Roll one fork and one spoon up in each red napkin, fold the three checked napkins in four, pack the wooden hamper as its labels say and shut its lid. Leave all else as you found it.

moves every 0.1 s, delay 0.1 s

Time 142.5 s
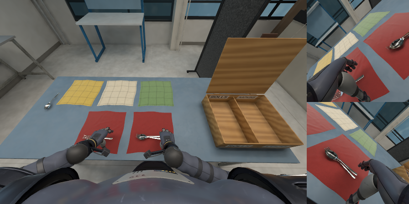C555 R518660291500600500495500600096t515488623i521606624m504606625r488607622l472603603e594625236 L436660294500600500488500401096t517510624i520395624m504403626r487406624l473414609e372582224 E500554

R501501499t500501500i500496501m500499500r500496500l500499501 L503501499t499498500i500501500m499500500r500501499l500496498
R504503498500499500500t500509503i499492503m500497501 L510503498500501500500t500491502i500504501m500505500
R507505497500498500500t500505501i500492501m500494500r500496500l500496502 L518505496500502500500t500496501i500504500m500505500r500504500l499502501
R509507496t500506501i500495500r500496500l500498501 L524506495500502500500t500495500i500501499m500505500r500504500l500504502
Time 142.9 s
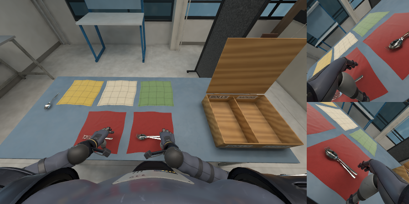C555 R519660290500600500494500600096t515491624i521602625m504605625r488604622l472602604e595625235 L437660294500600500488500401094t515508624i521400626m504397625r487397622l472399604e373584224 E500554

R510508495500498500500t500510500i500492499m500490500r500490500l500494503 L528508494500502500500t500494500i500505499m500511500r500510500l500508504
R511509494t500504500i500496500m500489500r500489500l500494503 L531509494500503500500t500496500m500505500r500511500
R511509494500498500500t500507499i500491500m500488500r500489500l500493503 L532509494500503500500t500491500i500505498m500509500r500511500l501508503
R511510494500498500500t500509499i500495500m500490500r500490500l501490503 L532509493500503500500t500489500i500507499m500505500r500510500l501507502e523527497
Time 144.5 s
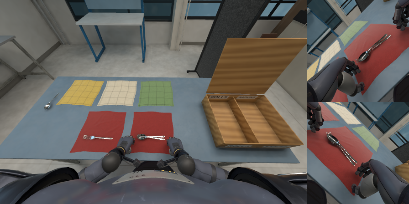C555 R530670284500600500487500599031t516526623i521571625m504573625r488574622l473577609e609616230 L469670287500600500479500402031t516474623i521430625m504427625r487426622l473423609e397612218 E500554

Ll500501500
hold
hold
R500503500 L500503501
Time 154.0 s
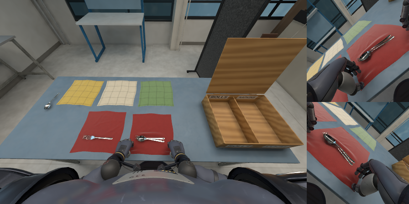C555 R531669281499600504490496599025t515528625i522570626m503567626r487567622l472571609e610615226 L469669283501600504485504401028t515474625i522431626m504430625r487430622l472428610e399610210 E500554

R500511502r500502500 L500511502e500502503
R500513501 L500513501
R500512499 L500512499
R500507499 L500507499
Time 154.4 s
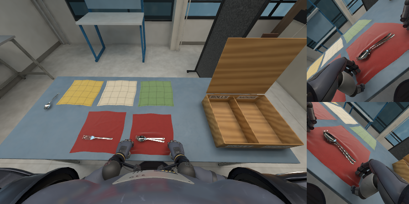C555 R531673280499600505491495599035t515521624i521572625m504572626r488572622l472575609e609615225 L469673282501600505487505401035t515478624i521428625m504428625r488427621l472426609e399611210 E500554

hold
Rt500499501
hold
Rt500502501i500497500m500498500r500497500l500497500 Lt501498500i500503500m500503500r500503500l500503500
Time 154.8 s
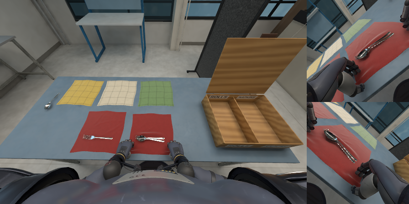C555 R531674281499600505491495599035t515522624i521572625m504572626r488573622l472575609e609615226 L469674283501600505486505401035t515478624i521428625m504428625r488427621l472426609e399611211 E500554

Rt501507499i500496499m500497499 Lt501492499i500504500m500502500
Rt502517496i500491498m500494498 Lt502480495i499509498m500505499l500502500
R501503501t503524493i499489497m500493498 Lt503469490i499514496m500507498
Rt500496501i500502501m500501501 Lt500505502i500498501m500500501
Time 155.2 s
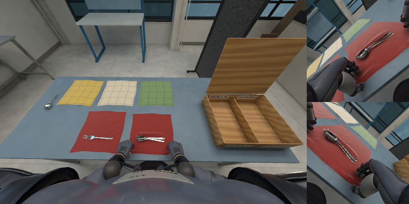C555 R531674281499600505491495599024t515528623i521567624m504568625r488570622l472572609e609615226 L468674283501600505486505401023t515470623i521433625m504431625r488430621l472428609e399611211 E500554

Lm500497501
hold
Rt499497501i500499500m500499500r500493500l500493500 Lt499507501i501500500m500501500r500503500l500503500
Rt500507499i500495499m500496499 Lt499505501i500502500m500503500
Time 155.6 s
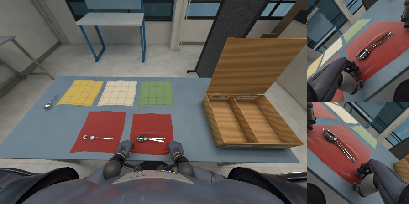C555 R531674281499600505491495599024t516530623i521568625m504569625r488570622l472572609e609615225 L469674283501600505487505401023t516469624i521432626m504431625r488430621l472428609e399611211 E500554

Rt501516496i500490498m500494498 Lt499502501m500499500l500503500
Rt502520493i500490497m500494498 Lt500496500i500503500m500499500r500505500l500505500
Rt501510496i500494498m500496499r500498500l500498500 Lt500491498i500505498m500501499
Rt500499501i500500501m500499500r500497500l500497500 Lm500503499
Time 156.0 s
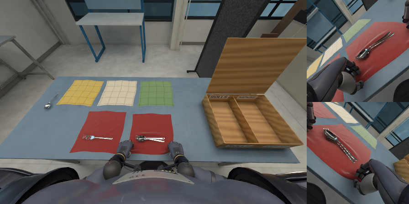C555 R531675281499600505491495599002t517544620i521559623m504563624r488563622l472565609e609615225 L469674283501600505487505401022t515470624i521434626m504431625r488434621l472433609e399611211 E500554

Ri500500501 Lt500492498i500504499r500502500l501502500
Rt500502500i499497499m500498500r500498500l500498500 Lt501487495i499507498m500504499
Rt500501500i500498499r500498500l500498500 Lt502480491i499511496m500506498
Rt501508497i500495498m500496499r500498500 Lt504475486i499515494m500509497r500502500l500502500
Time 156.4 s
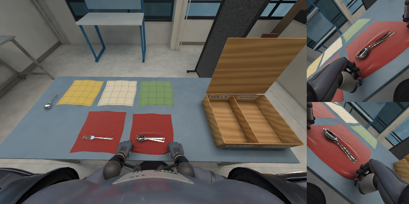C555 R531675281499600505491495599001t516544620i521558624m504561624r488560622l472562609e609615225 L468675283501600505487505401005t516458621i521441623m504435624r488438621l473436609e399611210 E500554

Rt501514494i500491497m500496499l500498500 Lt504476486i500516494m500508498
Rt503523487i499485494m500493497r500499500 Lt504475486i500517494r500502500l500502500
Rt503525485i499483493m500493497r500499500 Li499519493m500505499r500502500l500502500
Rt504525485i499482493r500498500l500498500 Lt504476486i498520492m500506498r500503500l500503500
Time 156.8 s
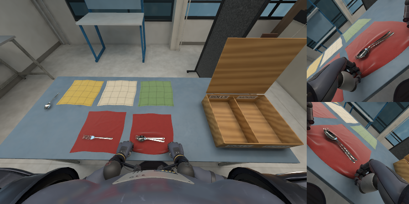C555 R531675281499600505491495599000t516546620i521558624m504557623r488558622l472560609e609615225 L468675283501600505487505401000t516452619i521441624m504442622r488440621l473438609e399611210 E500554

Ri499481492m501493498 Lt504475485i499521491r500503500l500503500
Rt504525485r500498500l501498500 Lt505474485i500522491m501506498r500503500l500503500
Ri496480492m501492498r500498500l501498500 Lm501506498
Rt503525485m500491497r500498500l500498500 Lm500506498r500502500l500502500
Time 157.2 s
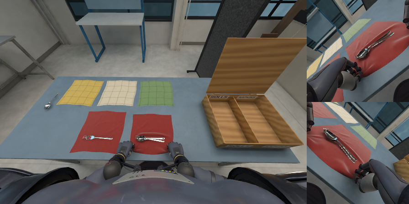C555 R531675281499600505491495599000t518549619i526558624m504556623r488556622l472558609e609615225 L468675283501600505487505401000t517450619i525441625m504444622r488444621l472442609e399611210 E500554

Ri495479491r500498500l500498500 Lt507475485i502524490m501508497r500502500
Rt504525484i498478490r500498500l500498500 Lt507475484
Rt505526484m501490495r500498500 Lt507474484m501509496l500501500
Li501525489r500501500
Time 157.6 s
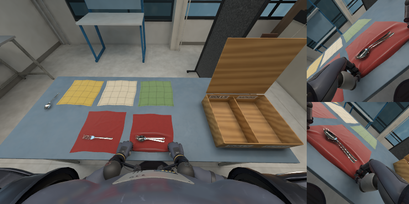C555 R531675281499600505491495599000t515550619i521558625m503556624r488553622l472555609e609615225 L468674283501600505487505401000t514450619i519440625m504442624r488446621l472444609e399611210 E500554

Ri500477490 Li500525489l500501500
Rm502489495l500499500
Lm501510496
Ri500476489r500499500 Lt505473483
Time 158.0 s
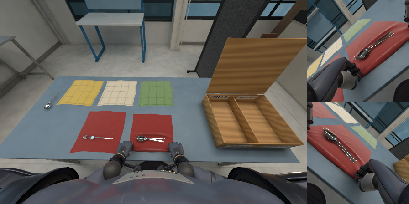C555 R531674281499600505491495599000t515550619i520559625m503556625r488552622l472554609e609615225 L468674283501600505487505401000t515450620i521440626m503443624r488447621l472445609e399611210 E500554

Rt505527483 Lr500501500l500501500
hold
Li497525489
Rm501488494
Lm501509496
Li499526489
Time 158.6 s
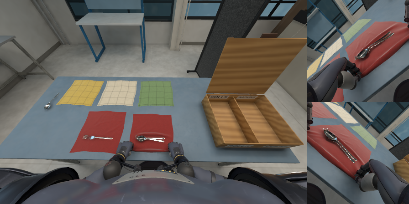C555 R531674281499600505491495599000t515550620i520559625m504556625r488551622l472553609e609615225 L468674283501600505486505401000t515450620i520440626m503444624r488448621l472446609e399611210 E500554

hold
R500500500 L500500500t505472482r500501500l500501500
R500495502498500500500 L500496502498500501500t505472482i498527488m501510495
R500490503497500499500 L499491504497499501500
R501486505496501499500e501500510 L499487505496499500500
R501486505495501500500 L499486506495499500500t504471482
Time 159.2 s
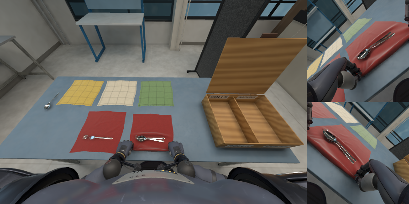C555 R531672281500600503491497600000t515550620i520559625m504556625r488551622l472553609e609615226 L468672283500600503487503401000t516450620i523441626m504444625r488449621l472447609e399612212 E500554

R501487507494501500500 L499487508494499501500i496526488
R500489509494500499500 L500489510494499501500
R500490512493500499500 L501490512493500501500
R500492514493500499500 L500492514493500501500
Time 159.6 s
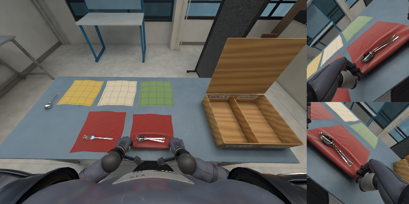C555 R531667284500600495492505600000t515550620i520559625m504557625r488551622l472553609e609616231 L468667286499600495489495401000t516450620i523441626m504444625r488449621l472447609e399614217 E500554

R500493516493500499500 L500493516492500501500
R500494517492500499500 L500494517492500501500
R500496518492500500500 L500496518492500501500
R500499518492500500500 L500499517492500501500
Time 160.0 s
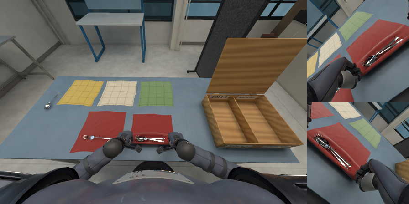C555 R531664290501599484493516598000t515550620i520559625m504557625r488551622l472553609e606618239 L468664292498599484489484402000t516450620i523441627m504444625r488449621l472447609e402618226 E500554

R500501518492500499500 L500500518492500501500
R500502517492500499500 L500502518492500501500
R500503517492500499500 L500503517492500500500
R500504517492500499500 L500504516493500500500
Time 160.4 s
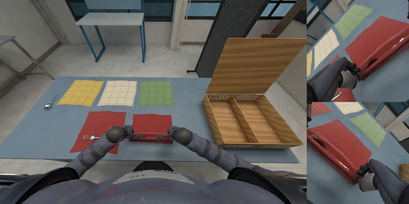C555 R531664297502596472493528596000t515551620i520559626m504557625r488551622l472553609e602620247 L468664299496596472489472405000t516450620i523441627m504444625r488449621l472447609e407622237 E500554

R500505516493500499500 L500504516493500501500
R500505515493500500500 L500505516493500501500
R501506514493500500500 L500507515493500501500
R500508513494500499500 L500508513494500501500
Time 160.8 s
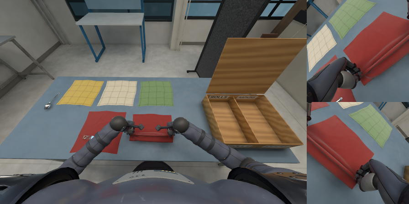C555 R531666303503593463493537592000t515551620i520559626m504557625r488551622l472553609e598621254 L468666305496593463489462408000t516450620i523441627m504444625r488449621l472447609e411624246 E500554

R500508512495500499500 L500508512494500501500
R500508511495500499500 L500508510495500501500
R500508509495500500500 L500508509496500500500
R500507507496500500500 L500507507496500500500
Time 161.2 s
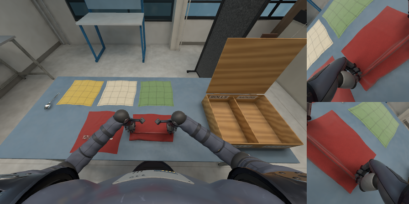C555 R532669308504588453494547588000t515551620i520559626m504557625r488551622l472553609e595621259 L468669311494588453490453412000t516450621i523441627m504444625r488449621l472447609e415624253 E500554

R500503504
L500501501
hold
hold
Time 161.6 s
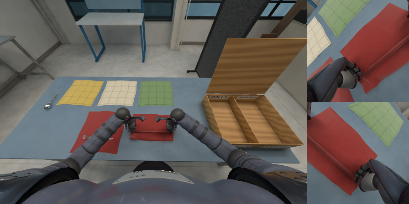C555 R531671310504587450493550586000t515551620i520559626m504557625r488551622l472553609e593621261 L468671312494586450490450414000t516450621i523441627m504444625r488449621l472447609e416625255 E500554

hold
hold
hold
hold
hold
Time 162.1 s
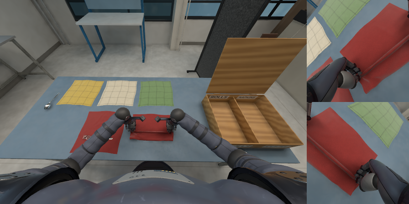C555 R532671310504587450493550586000t515551620i520559626m504557625r488551622l472553609e593621261 L468671313494586450490450414000t516450620i523441627m504444625r488449621l472447609e416625255 E500554

hold
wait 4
R500503502499500500500 L500503502499500500500
R500506503498500500500 L500506503498500500500
R500507504498500500500 L500507504498500500500
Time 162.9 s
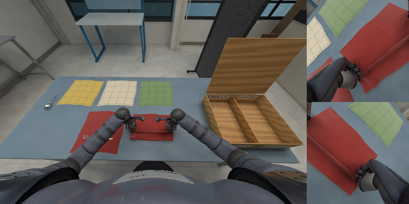C555 R532671311504586450494550586000t515551620i520559626m504557625r488551622l472553609e593621261 L468672313494586450490449414000t516450620i523441627m504444625r488449621l472447609e417625255 E500554

R500507503498500500500 L500506503498500500500
R500503502t504517490i500481492m501491496r500502500l500501500 L500502502t503481489i497521491m500507496r500498500l500498500
R500500501t501499500i501492497m500498498r500506500l500506500 Lt500500499i498509496m500501499r500494500l500494500
R500499501t500482505i500503500m500505500r500508500l499509500 L499500501t499517503i498498498m500494500r500491500l500490500
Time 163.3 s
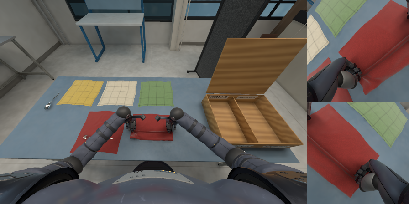C555 R531673312503585448493553585000t515551620i520559626m504557625r488551622l472553609e592621263 L469673314494585447490447416000t516450621i523441627m504444625r488449621l472447609e418625257 E500554

R500498500i499502500m500504500r500507500l500507500 L499499500t499516504i498500499m500496501r500494500l500494500
R500497500t500476504i499509500m500510501r500510500l501509500 L500497500t500523504i498491500m500489501r500490500l500491500
R500496499t499492501i500503500m500503500r500505500l501504500 L500496499t500510501i500495500m500496500r500495500l500495500
R501493500503500500500t500494500i500505500m500505500r500507500l500507500e506497501 L499493500503500500500t500507500i500493500m500494500r500493500l501493500e493498499
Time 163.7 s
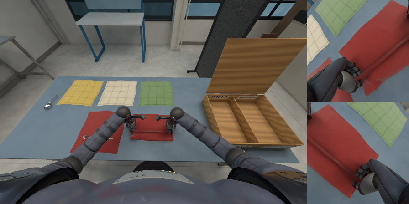C555 R532673312504585447493553585016t515531625i521562626m504562625r488561621l472563609e592621262 L468673314494585447490447416014t515468624i521439625m504438625r488439621l472437609e418625257 E500554

R503490501507500500500t500499500r500504500l500504500 L497490501507500500500t500501500i500497500m500498500r500497500l501497500
R504486502509500501500t500497500i500504500m500505500r500505500l500505500 L497486501510500499500t500503500i500496500m500496500r500496500l500496500
R503483501511500501500i500503500m500503500 L496483501511500499500t500503500i500497500m500497500r500496500l500496500
R504482501512500501500t500497500i500503500m500503500r500503500l500503500 L496482501511500499500i500497500m500497500
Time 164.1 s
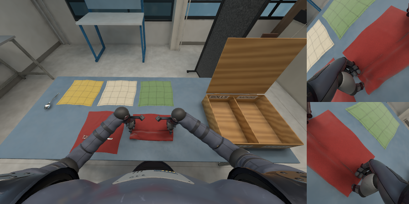C555 R532669312503589455493545589027t515526625i521567625m504568625r488568622l473570609e596620261 L467669315495589455490455411027t515474625i521432625m504432625r488432621l473430609e414624255 E500554

R504483500511500501500t500497500i500503500m500502500r500502500l500503500 L496483501511500499500t500503500i500497500m500497500r500497500l500497500
R504485501510500501500m500502500r500502500 L496485502510500499500t500502500
R503488502508500500500 L497488502508500499500
R502494501504500500500 L498493501505500499500
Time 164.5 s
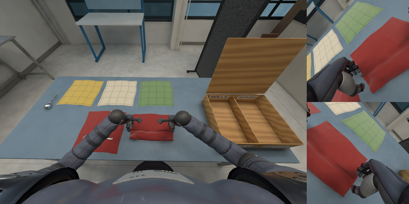C555 R534661314502596471493530595033t515523625i521571625m504571625r488572622l472574609e600619258 L466662316496595470489470405034t515478624i521429625m504429625r488428621l472426609e409622250 E500554

hold
R500500500
hold
R500500502501500500500t500499500i500501500m500501500l500501500 L501500501t500501500r500499500l500499500
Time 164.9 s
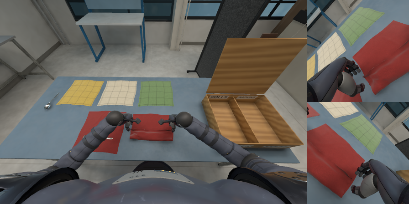C555 R535660314502597474493526596034t515522625i521571625m504571625r488572622l472574609e602618257 L465660316497597475489474404035t515478624i521428625m504428625r488428621l472426609e408622249 E500554

R498500509503500500500 L503500509503500500500
R497501518505501500500t500498500i500501500m500501500r500501500l500501500 L505501518506500500500t500501500i500499500m500499500l500499500
R496502525508501501500t500499500i500501500 L506503525507500499500
R496504528509501501500t500499500i500501500m500501500r500502500l500501500 L507504528509499499500t500501500i500498500m500498500r500499500l500499500
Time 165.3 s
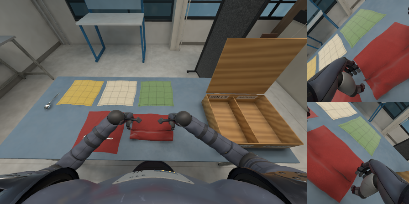C555 R534660318502598478493522597036t515521625i521572626m504572625r488572622l472575609e600619258 L467660321497598479489478403036t515479624i521428625m504428625r487427621l472425609e409622251 E500554

R496507527510501501500r500501500 L507506528510499499500i500499500
R496509525511501501500 L507508525511499499500
R497510520512501501500 L507510520512500499500
R498512516511501501500 L506513516511500499500
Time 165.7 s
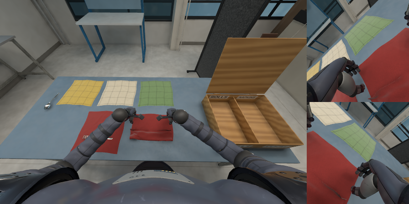C555 R532662329500599490494510599038t515521625i521573626m504573625r488574622l472576609e597620260 L469662331499599490489490401038t515479624i521427625m504426625r487426621l472424609e413624253 E500554

R499516513508501500500 L504517512507499499500
R500519510504501500500e496502500 L503519510504499499500
R500521507 L503521507
R501520505 L502520504
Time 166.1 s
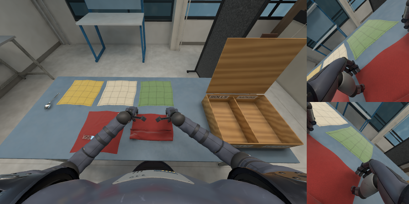C555 R532669337500600503496497600038t515521625i521573626m504573625r488574622l472576609e595621259 L472669339500600503490503401038t515479624i521427625m504426625r487426621l472424609e417625252 E500554

R500513502 L501512502
hold
Rt501500500 Lt501500500
hold
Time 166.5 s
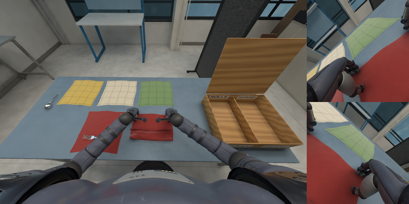C555 R532674339500600504496496600038t514521624i521573626m504573625r488574622l472576609e594622259 L472674341500600504490504401038t514479624i521427625m504426625r487426621l472424609e418626253 E500554

Rt501501500i500499500r500497500l500497500 Lt501498500i500503500m500503500r500503500l500502500
Rt501506499i500497499m500498499r500494500l500494500 Lt501495500i500502500m500502500r500505500l500505500
Rt502513498i500493499m500497499 Lt502488498i500505499m500503499
Rt502520496i500490498m500495499 Lt502480495i500508498m500504498r500504500l500504500
